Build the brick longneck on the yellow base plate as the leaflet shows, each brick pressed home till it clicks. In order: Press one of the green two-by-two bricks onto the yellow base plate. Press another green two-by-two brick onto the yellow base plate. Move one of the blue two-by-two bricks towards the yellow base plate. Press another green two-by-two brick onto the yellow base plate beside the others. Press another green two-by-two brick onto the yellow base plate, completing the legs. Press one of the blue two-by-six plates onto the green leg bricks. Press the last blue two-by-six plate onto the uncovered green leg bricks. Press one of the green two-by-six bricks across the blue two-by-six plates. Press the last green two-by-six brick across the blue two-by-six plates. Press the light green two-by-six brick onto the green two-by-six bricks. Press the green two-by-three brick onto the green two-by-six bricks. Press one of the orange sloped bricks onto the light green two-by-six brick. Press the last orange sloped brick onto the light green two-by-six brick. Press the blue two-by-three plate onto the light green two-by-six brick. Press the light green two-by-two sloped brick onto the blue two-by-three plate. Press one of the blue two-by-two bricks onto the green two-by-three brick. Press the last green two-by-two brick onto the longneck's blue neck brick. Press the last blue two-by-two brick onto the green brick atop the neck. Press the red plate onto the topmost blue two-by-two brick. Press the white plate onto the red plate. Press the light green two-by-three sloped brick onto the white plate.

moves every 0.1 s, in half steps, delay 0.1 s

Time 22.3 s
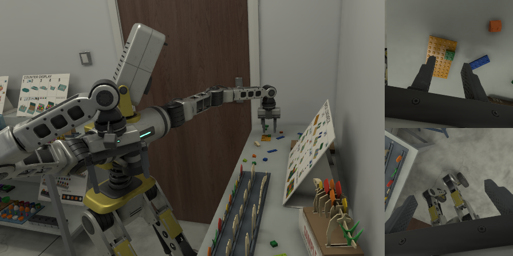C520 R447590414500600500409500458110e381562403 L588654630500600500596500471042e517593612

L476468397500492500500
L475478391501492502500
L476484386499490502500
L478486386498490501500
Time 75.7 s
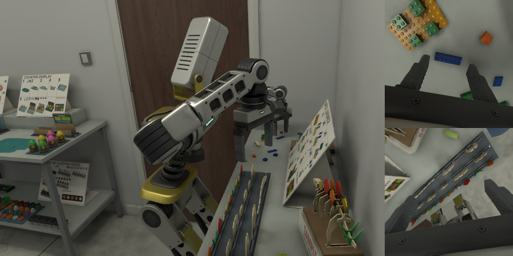C520 R532590439500600500425500433110e472563410 L602656626500600500589500545061e534598651

L500520500
L500512500500500500500
hold
hold
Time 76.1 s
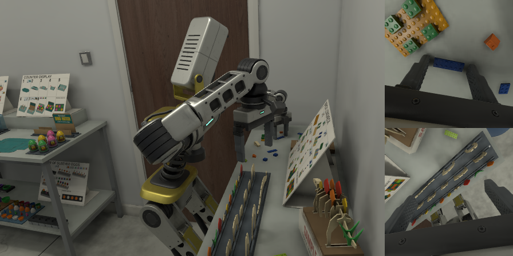C520 R532590439500600500425500433110e472563410 L601661626500600500589500545061e534598651

L500500500500500500460
L500500500500500500460
L500500500500500500460
L500500500500500500490
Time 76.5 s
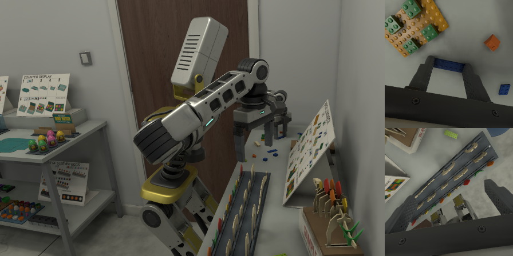C520 R532590439500600500425500433110e472563410 L601661626500600500589500545047e534598651

L499498498500502500490
L492482500500510500490
L482466501500522500500
L463464500500542500500e461512508
L446470498500562500500e450518507
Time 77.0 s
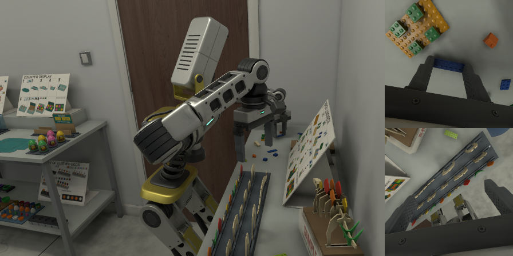C520 R532590439500600500425500433110e472563410 L599658626500600500593500538047e532598651

L438476500500572500500e440516508
L439482498500570500500e445510504
L450498499501556502500e455510502
L467510499501540502500e471508500
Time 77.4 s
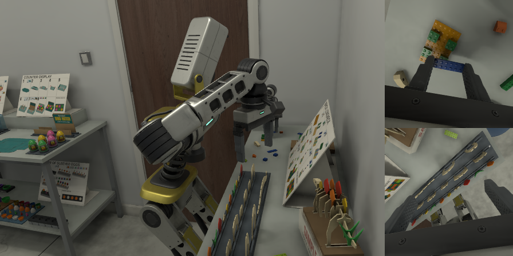C520 R532590439500600500425500433110e472563410 L587652626501600500599499490047e520601653

L482514501501522502500e484504500
L494508500
hold
hold
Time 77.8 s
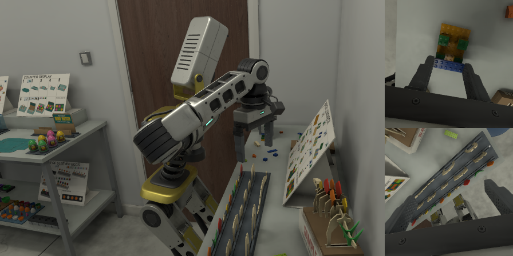C520 R532590439500600500425500433110e472562409 L582654626500600500596500471047e516602653

hold
L500508500
L500514500
L500516500
L500514500
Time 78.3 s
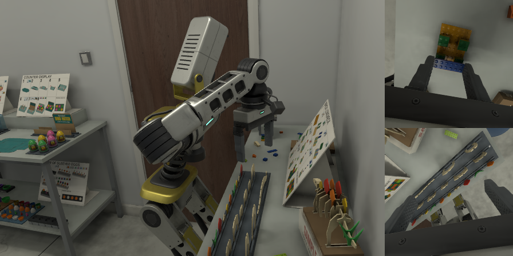C520 R532590439500600500425500433110e472562410 L582655625500600500596500471047e516602653

L500512500
L502510499
hold
hold
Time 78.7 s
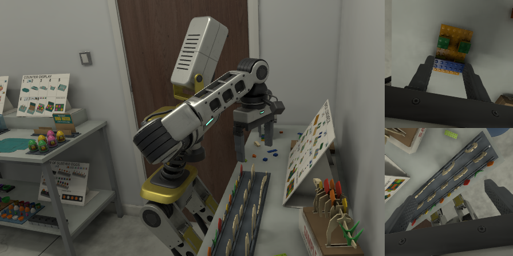C520 R532590439500600500425500433110e472562410 L582658625500600500596500471047e516602653

L500500500
L501496502
L500494500
L500498500
L502506499
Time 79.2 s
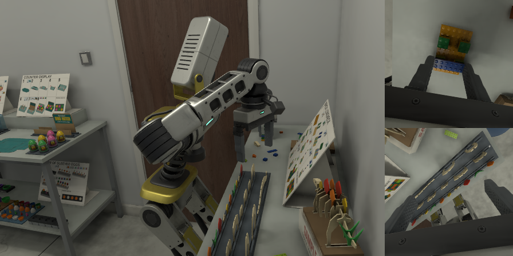C520 R532590439500600500425500433110e472562410 L582657625500600500596500471047e516602653

L500510500
L500506500
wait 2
L498514501
L496520501
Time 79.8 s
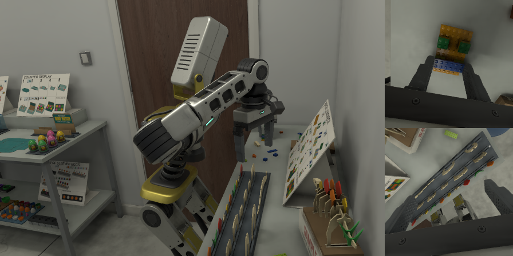C520 R532590439500600500425500433110e472562410 L583658625500600500596500471047e516601653

L494526502499500502500
L492528502499500504500
hold
hold
L496514501499500502500
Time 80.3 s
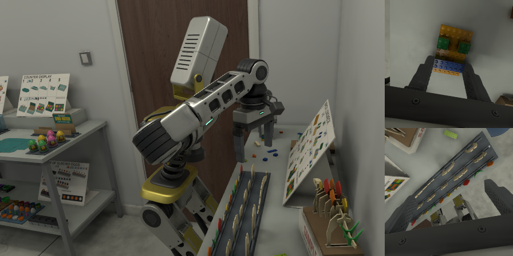C520 R532590439500600500425500433110e472562409 L583658625501600501596499471047e516601653

L498504501
L500502500500500500500
L500502500500500500500
hold
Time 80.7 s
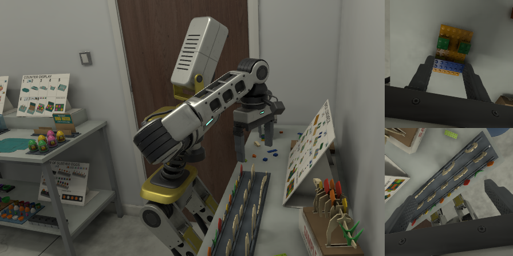C520 R532590439500600500425500433110e472563410 L583658626501600500596499471047e516601653

hold
L500502500500500500510
L500502500500500500506
hold
hold
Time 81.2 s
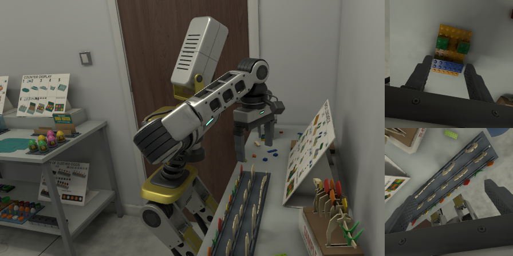C520 R532590439500600500425500433110e472562410 L583659626501600500596499471053e516601653

L498490494500498500500e500504500
L498474484500494500500e506506498
L498466461500484500508e516502500
L498470430500470500500e535494499
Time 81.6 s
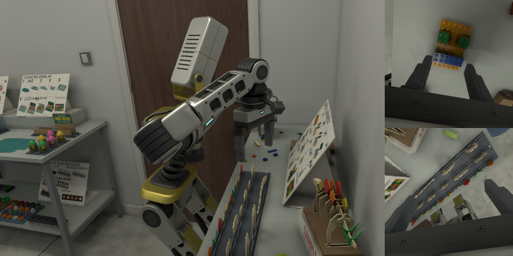C520 R532590439500600500425500433110e472562410 L582655623501600500597499474053e516602653

L497480404501458502500e555492498
L496482391500448500500e569484494
L496490393500448500500e578478489
L496502402498452501500e578480483
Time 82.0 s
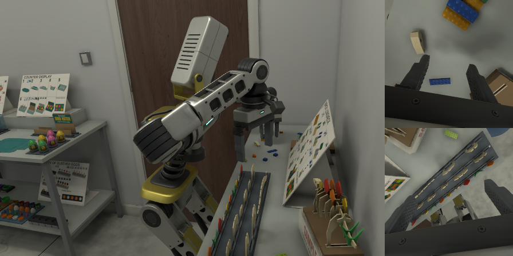C520 R532590439500600500425500433110e472562410 L581650603501600501600499506061e527600652

L496516424498462501500
L498528453498474501500
L498528478498486501500
hold
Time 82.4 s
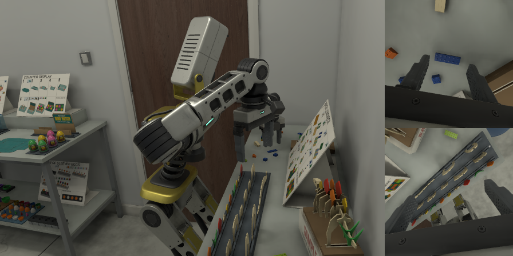C520 R532590439500600500425500433110e472562410 L581654589500600501595500530061e541596649

hold
L500500500500500500500
hold
hold
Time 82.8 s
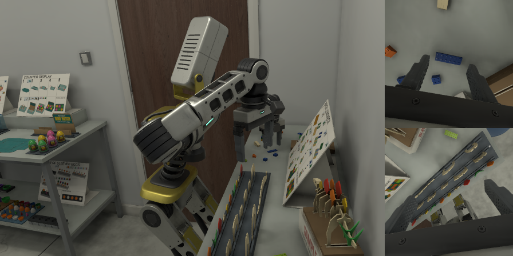C520 R532590439500600500425500433110e472562410 L581655588500600500595500531061e541596648

L500516500
L500530500
L500530500
L500520500
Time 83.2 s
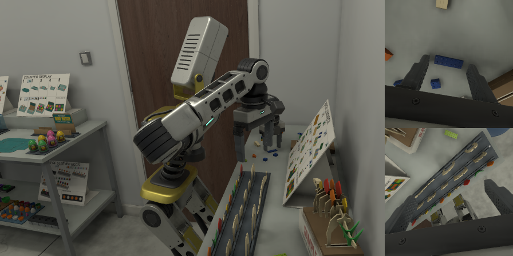C520 R532590439500600500425500433110e472562410 L581659588500600500595500531061e542596648

L500510500
L500504500
L500502500
L500500500500500500460
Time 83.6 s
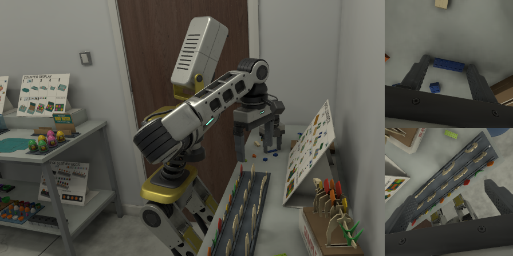C520 R532590439500600500425500433110e472562410 L581661588500600500595500531061e542596648

L500500500500500500460
L500500500500500500460
L500500500500500500490
L501496502500500500490
L502480506500504500490
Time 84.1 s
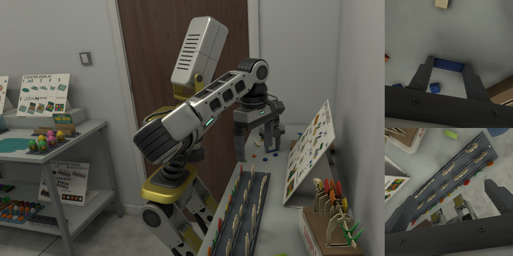C520 R532590439500600500425500433110e472562409 L581661588500600500595500531047e542596648

L502464514500508500500
L503462543500516500500
L505466573500526500500
L509470595500534500500e427524515
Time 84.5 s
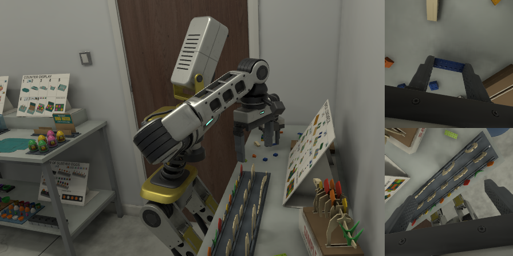C520 R532590439500600500425500433110e472562410 L582654595500600500597500522047e538596650

L509476603500540500500e430528510
L510482607502544499500
L510488607502544499500
L508498599502538501500
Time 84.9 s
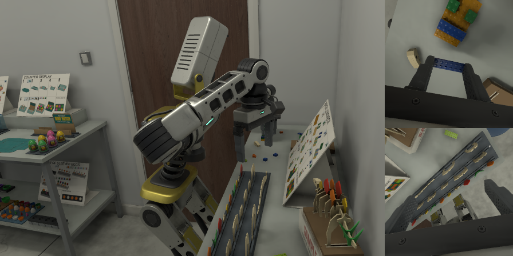C520 R532590439500600500425500433110e472562410 L583649617501600500600499493047e522601653

L508510585502532499500e473504501
L505522559502522499500e484506500
L502530532502514499500e489506499
L501522512
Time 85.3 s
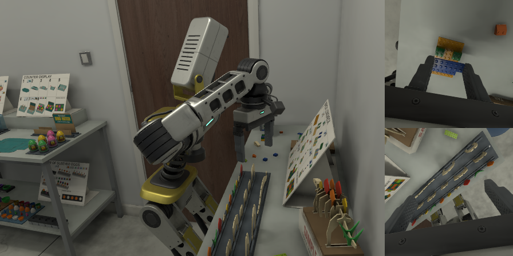C520 R532590439500600500425500433110e472563410 L585652632500600500596500473047e516602653

hold
L500500500500500500500
hold
L500502500
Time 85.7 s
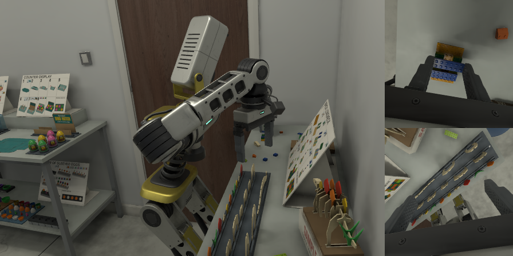C520 R532590439500600500425500433110e472562409 L585654633500600500596500471047e515602653

L498508501
L498514501
L498516501
L500512500
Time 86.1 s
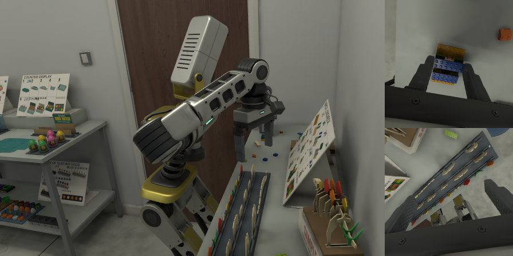C520 R532590439500600500425500433110e472562409 L585656633500600500596500471047e515602653

L500510500
L500510500
L500508500
hold
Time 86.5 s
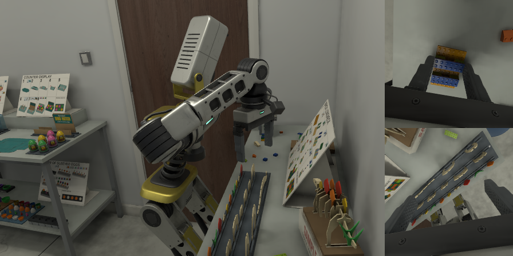C520 R532590439500600500425500433110e472562409 L584658633500600500596500471047e515602653

hold
L500500500
L500496500
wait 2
L502504499
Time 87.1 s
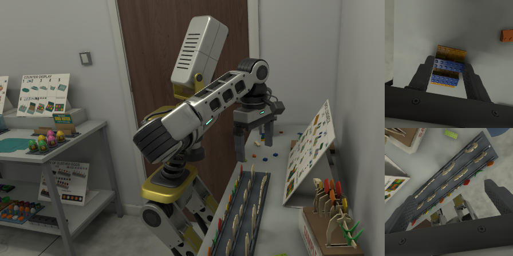C520 R532590439500600500425500433110e472562409 L584657633500600500596500471047e515602653

L502510499
hold
hold
hold
L496514501
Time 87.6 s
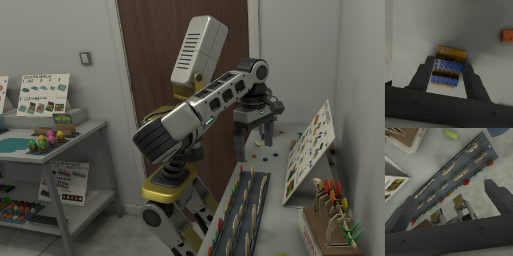C520 R532590439500600500425500433110e472562409 L585658633500600500596500471047e515602653

L494520502499500502500
L494526502
L492530502499500504500
hold
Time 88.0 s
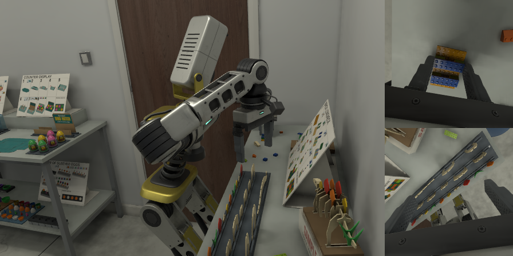C520 R532590439500600500425500433110e472562409 L585658633501600500596500471047e515602653

L494526502
L496514501499500502500
L498504501
L500502500500500500500
hold
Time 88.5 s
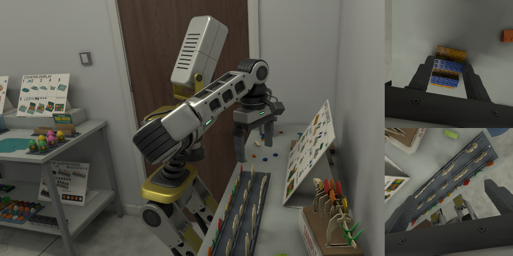C520 R532590439500600500425500433110e472562409 L585658633500600500596500471047e515602653

hold
hold
L500502500500500500510
L500502500500500500506
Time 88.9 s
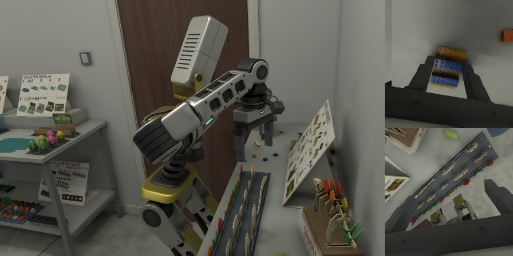C520 R532590439500600500425500433110e472562409 L585658633500600500596500471050e515601653

hold
hold
L504490499e502508499
L511476495500502500500
L530470488
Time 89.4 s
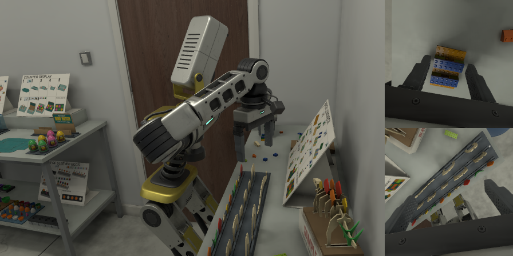C520 R532590439500600500425500433110e472562409 L585658633500600500596500471057e515602653

L556474479500504500500
L579480471500506500476
L590484466500506500500
L595486462500508500500
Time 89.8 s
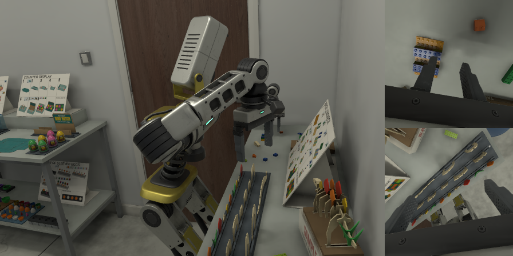C520 R532590439500600500425500433110e472562409 L596652629500600500595500468029e527599652

L596490464500508500500
L590498466500506500500
L579508471500506500500
L560518478
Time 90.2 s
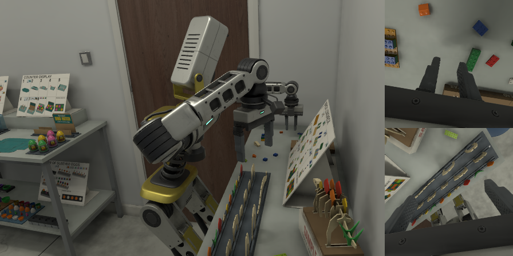C520 R532590439500600500425500433110e472562409 L616650621500600500593500463029e548593645

L536528486499502498500
L517524495499502498500
L506512498
hold
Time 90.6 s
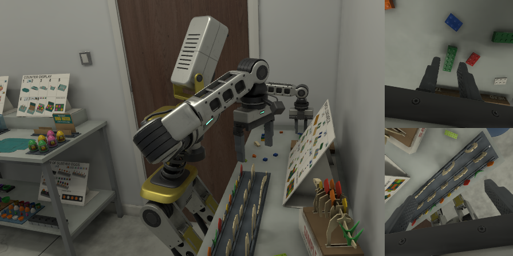C520 R532590439500600500425500433110e472562409 L625655618500600500592500461029e557592640

hold
hold
hold
L500514500
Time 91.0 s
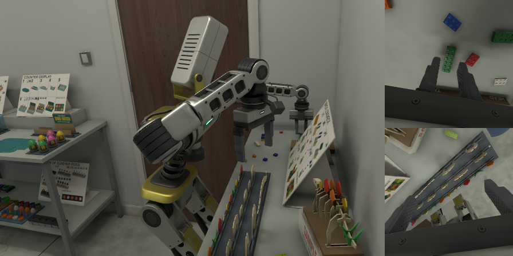C520 R532590439500600500425500433110e472562409 L625655618500600500592500461029e557592640

L500526500
L500526500
L500516500
L500510500
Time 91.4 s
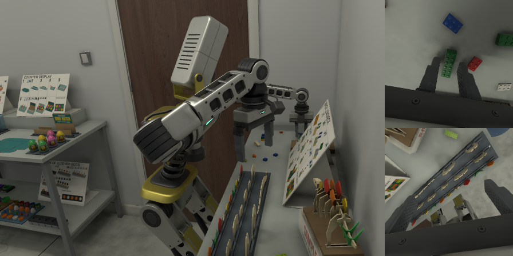C520 R532590439500600500425500433110e472562409 L625660618500600500592500461029e558592640

hold
L500502500
L500500500499498498471
hold
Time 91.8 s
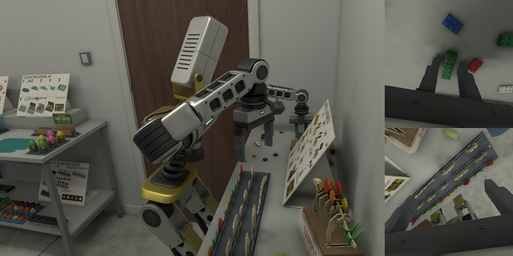C520 R532590439500600500425500433110e472562409 L625661618500600500592500461029e558593640

L500500500500500500500
hold
L498498501
L490484503
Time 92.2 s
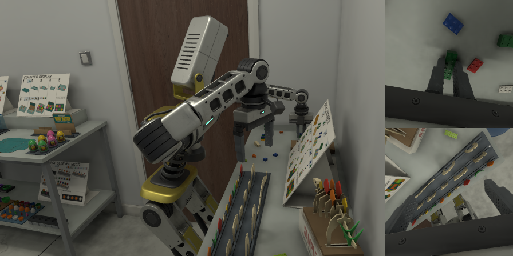C520 R532590439500600500425500433110e472562409 L625661618500600500592500461014e558593640

L479470506500498500500
L452468513
L427472522500496500500
L412472526500494500500e413522538
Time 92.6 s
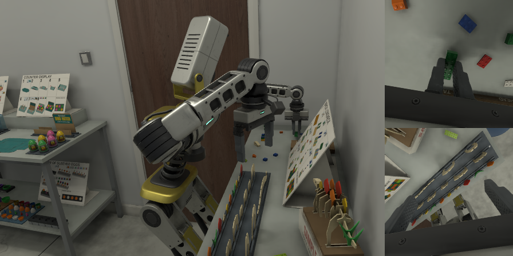C520 R532590439500600500425500433110e472562409 L618655620501600500593499462014e552593643

L404472528501492502500e406528536
L400474527501492502500e404532528
L400480529499492502500e404532520
L408492527499494502500
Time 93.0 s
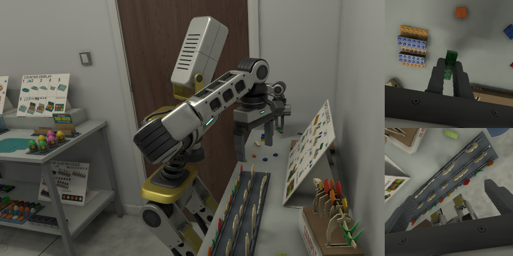C520 R532590439500600500425500433110e472562410 L597649625501600500595499467014e532598651

L419502524501496502500
L444516515501498502500
L469526508
L488520503
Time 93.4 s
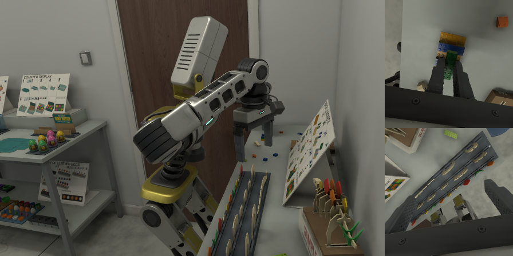C520 R532590439500600500425500433110e472562409 L582651630500600500595500470014e515603653

L498508501500498500500
L500502500
hold
hold
L498508501
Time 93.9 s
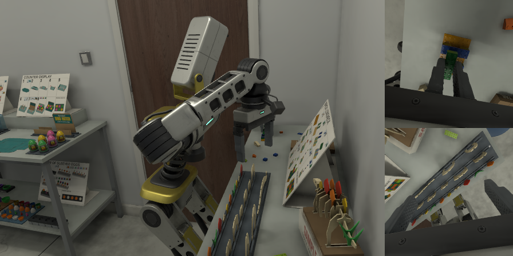C520 R532590439500600500425500433110e472562409 L582653630500600500596500471014e513603653

L498516501
L500516500
L501512502
L500512500
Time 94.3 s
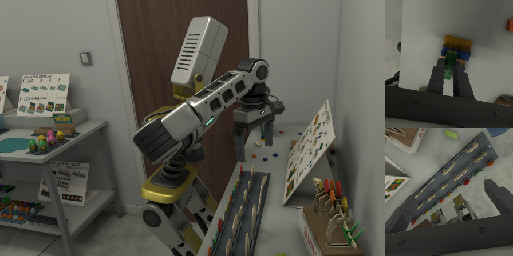C520 R532590439500600500425500433110e472562410 L581655630500600500596500471014e513603653

L500512500e499510498
Le499510498
L500506500
hold
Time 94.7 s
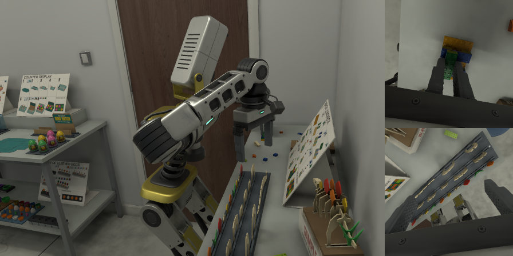C520 R532590439500600500425500433110e472562409 L582656630500600500596500471014e513604653

hold
L498514501
L496522501501500502500
L494526502
L494528502499500504500
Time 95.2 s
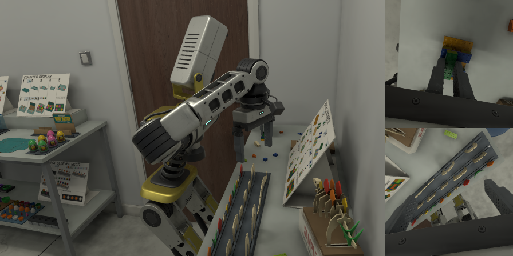C520 R532590439500600500425500433110e472562409 L581657630501600501596499471014e513603653

L494528502
L494526502
L498516501499500502500
L500506500
L500502500
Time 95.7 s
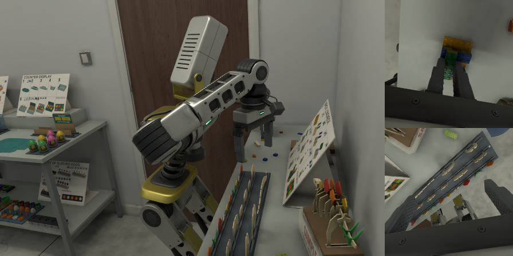C520 R532590439500600500425500433110e472562409 L581657630501600500596500471014e513603653

L500502500500500500500
hold
hold
L500502500498500501510
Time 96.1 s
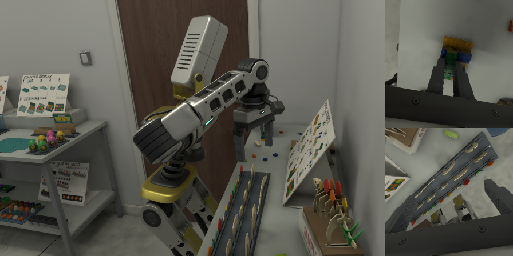C520 R532590439500600500425500433110e472562409 L582657630500600500596500471014e513603653

L500502500498500501507
L502498499500500500500
L508482498
L518470497500500500540
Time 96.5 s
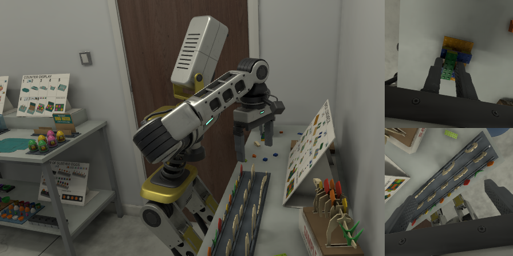C520 R532590439500600500425500433110e472562409 L582657630500600500596500471021e513603653

L547472496
L577482492500498500500e576484498
L598488488e595480491
L605490489500496500500e603478481
